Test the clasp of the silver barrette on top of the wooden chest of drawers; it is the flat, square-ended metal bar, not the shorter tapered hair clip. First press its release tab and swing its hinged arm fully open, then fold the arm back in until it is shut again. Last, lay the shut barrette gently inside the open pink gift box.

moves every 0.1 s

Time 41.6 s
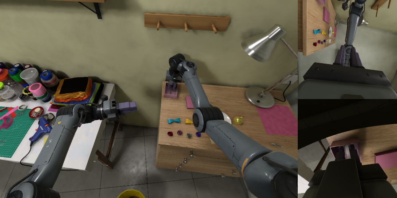C554 R537673399500600500599500484020e556620313 L485629334598500519501400500020e433595245 E463554

R499467500503500500500
R499463498508500501500
R501463491513500502540
R503465484516500503540
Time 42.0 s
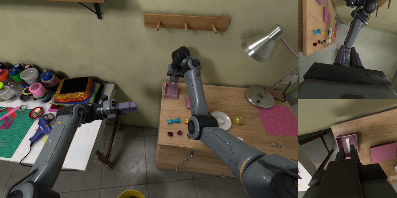C554 R537657396497599515599505484020e552626307 L485629334598500519501400500020e433595245 E463554

R505469479516500504540
R505474477516500503540e485524467
R504481479514500502540
R503488483510500502535
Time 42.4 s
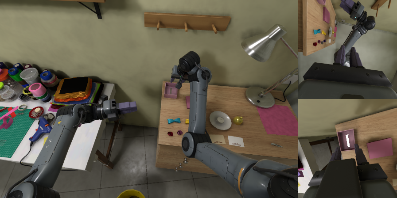C554 R539646387493593537598513486052e546637293 L485629334598500519501400500020e433595245 E463554

R502494490505500501500
R501498496502500500500
hold
hold
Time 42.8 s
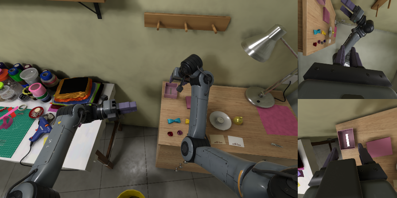C554 R539645385493591540598514487065e545639289 L485629334598500519501400500020e433595245 E463554

hold
hold
hold
hold
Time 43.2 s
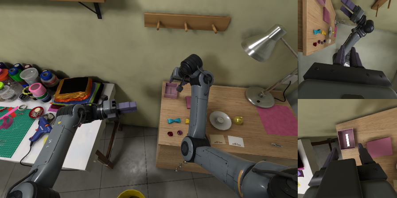C554 R539645385493591540598514487065e545639289 L485629334598500519501400500020e433595245 E463554

hold
hold
hold
hold
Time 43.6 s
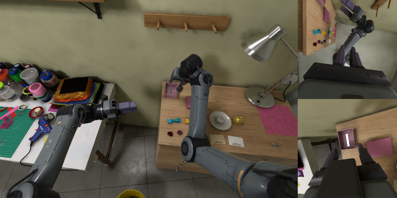C554 R539645385493591540598514487065e545639289 L485629334598500519501400500020e433595245 E463554

done
